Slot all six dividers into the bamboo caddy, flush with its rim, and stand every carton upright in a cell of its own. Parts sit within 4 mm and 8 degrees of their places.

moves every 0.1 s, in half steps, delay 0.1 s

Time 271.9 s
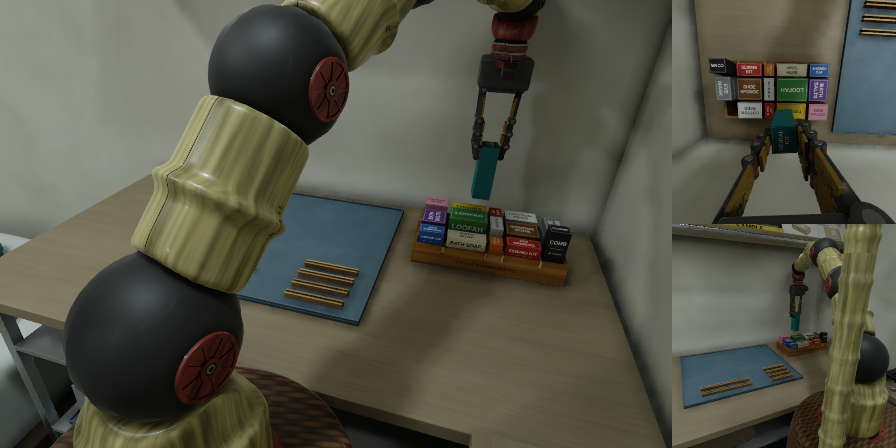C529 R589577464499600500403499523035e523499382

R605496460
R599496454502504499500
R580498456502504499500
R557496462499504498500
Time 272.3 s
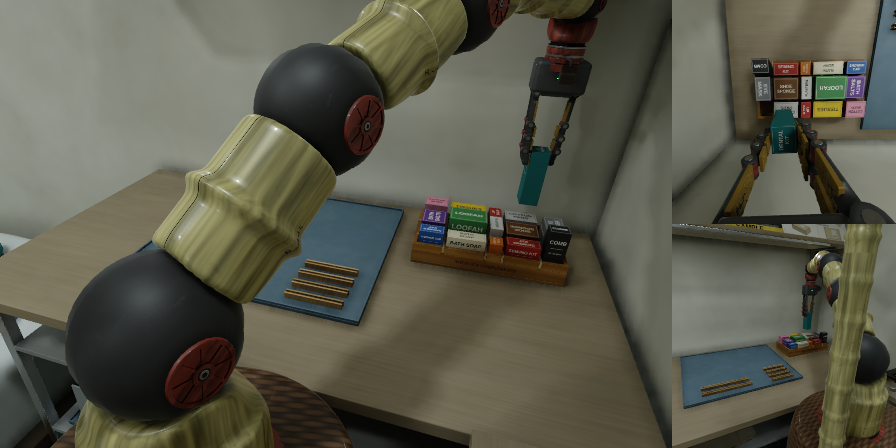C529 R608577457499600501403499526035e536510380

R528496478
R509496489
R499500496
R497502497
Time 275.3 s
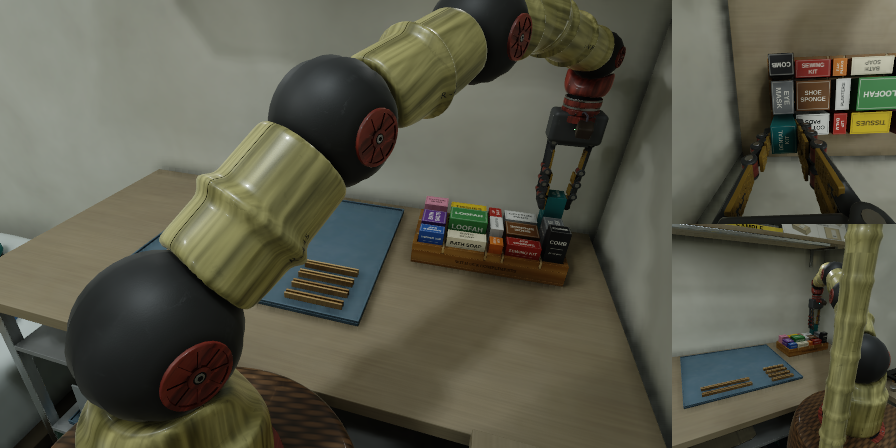C529 R614601452500600500404500527035e538515380

R497510499
R497500499
hold
hold
R497496497
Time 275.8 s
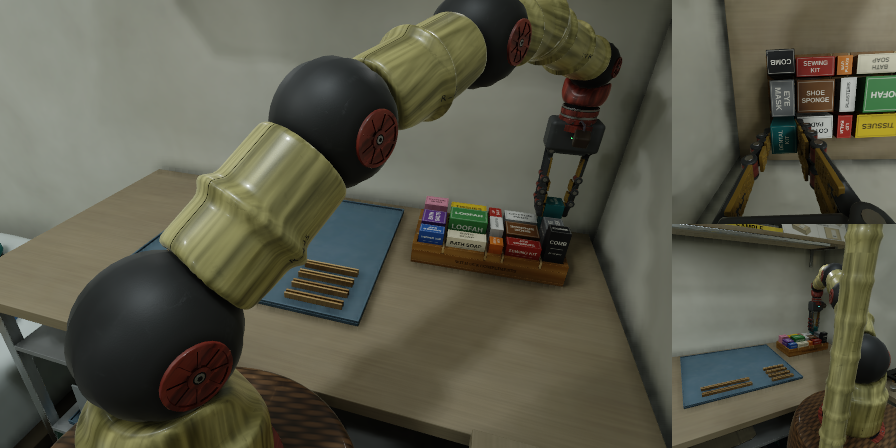C529 R614602452500600500404500527035e539516380

R497496497500500500510
R497496497500500500505
hold
hold
hold
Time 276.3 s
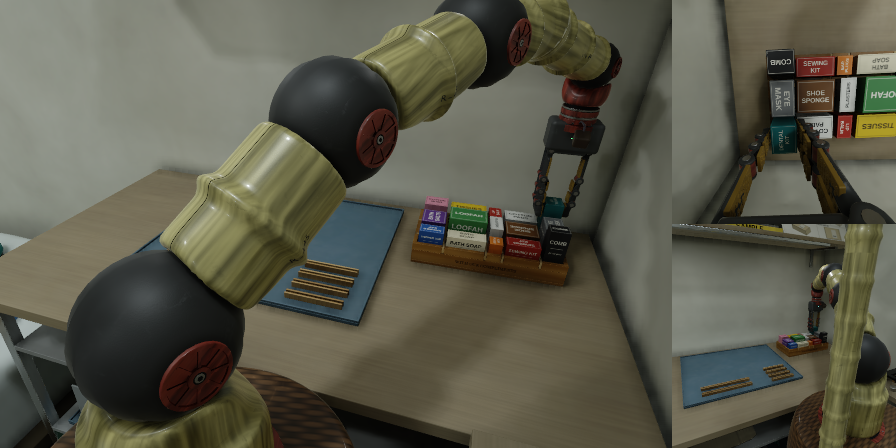C529 R614602452500600500404500527044e539516380

hold
hold
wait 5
R499496498
hold
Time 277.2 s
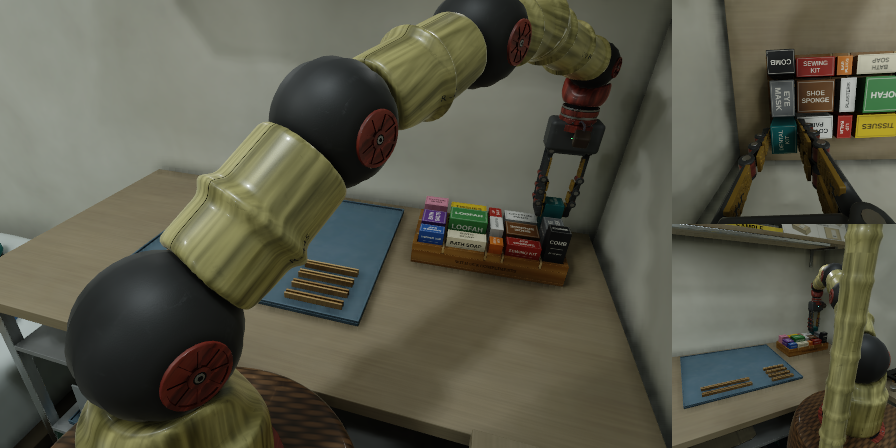C529 R614602452500600500404500527040e539516380

hold
hold
R497474497
R497448497
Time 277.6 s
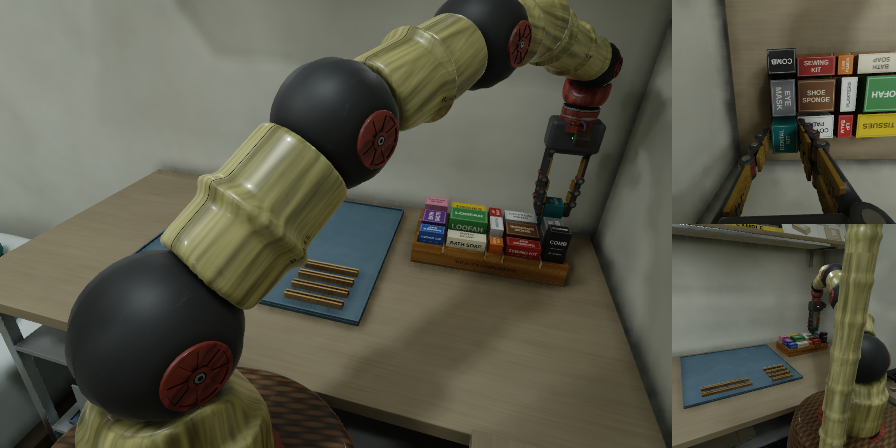C529 R614601452500600500404500527040e539516380

R495416497
R487404492500500500540
R461400484502500499540
R432414472500500500540
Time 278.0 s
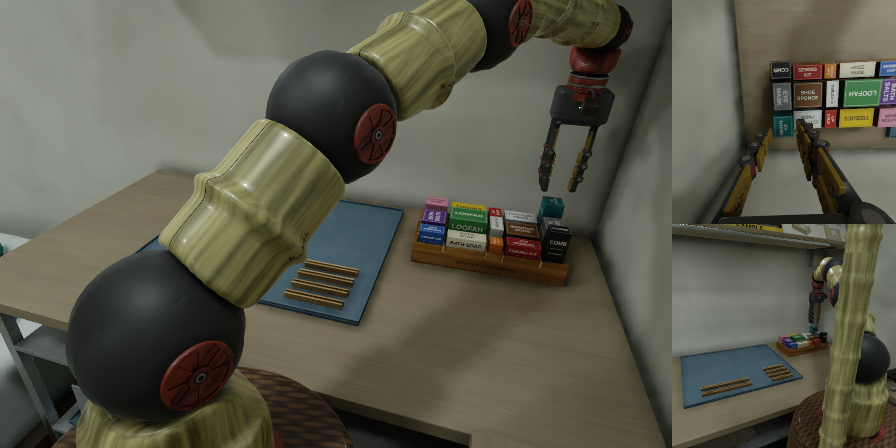C529 R611583451500600501404500527040e535506377

R408442464500500500540
R397472459500500500540
R399492458499500503540
R407494462499500503540
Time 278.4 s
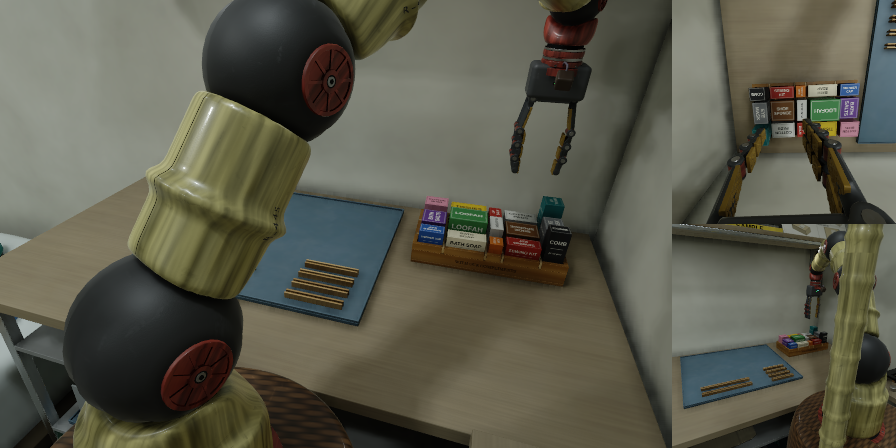C529 R591576443501600501404500527069e520486368

R431498470
R456498481
R478496491
hold
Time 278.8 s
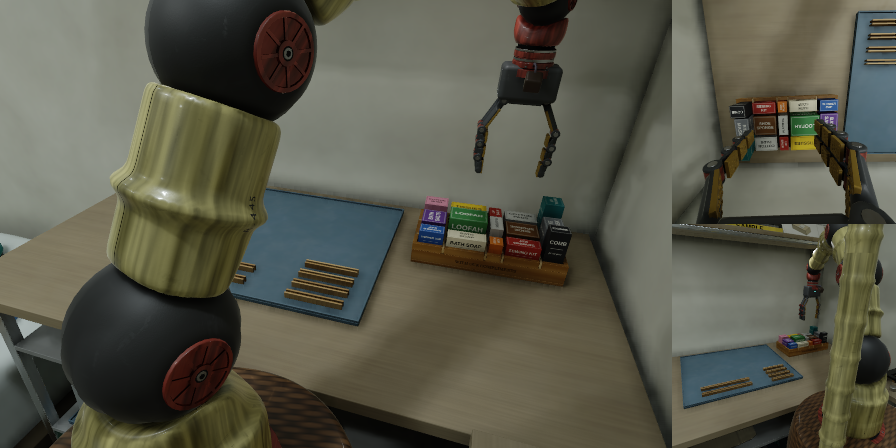C529 R581576439500600501404500527100e513479363

hold
hold
hold
hold
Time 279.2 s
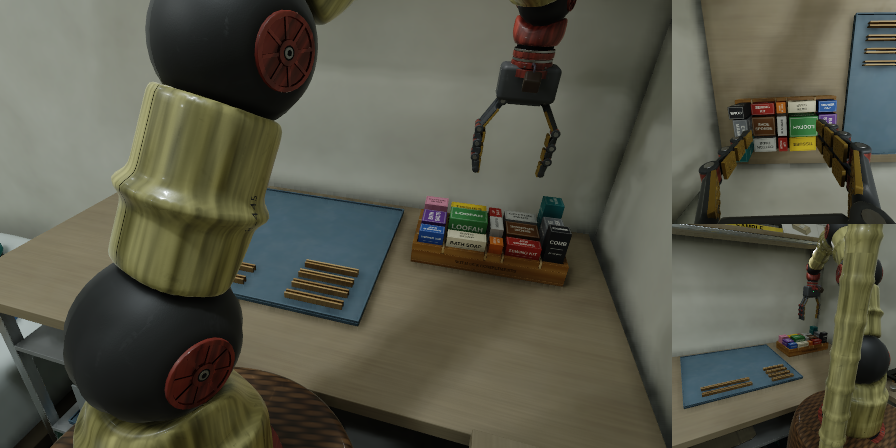C529 R581576439500600501404500527100e513479363

hold
hold
hold
hold
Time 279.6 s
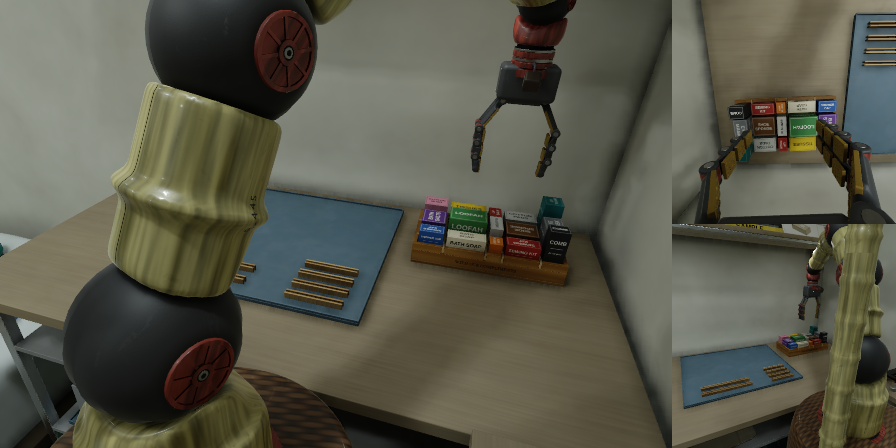C529 R581576439500600501404500527100e513479363

hold
hold
hold
hold
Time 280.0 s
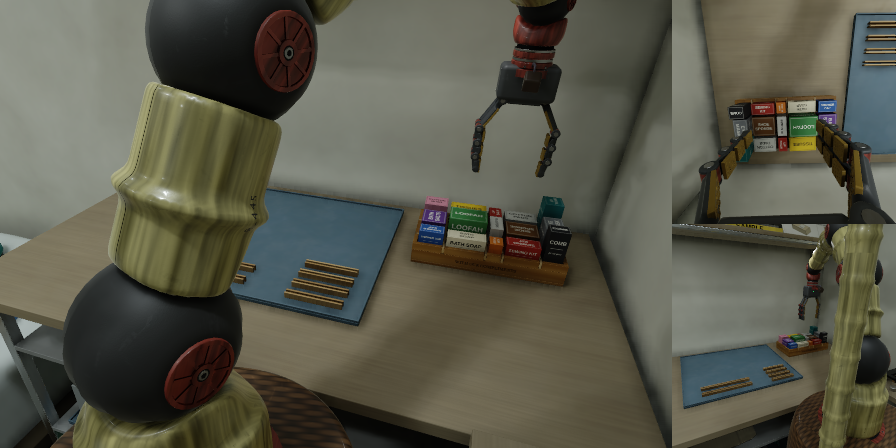C529 R581576439500600501404500527100e513479363

done
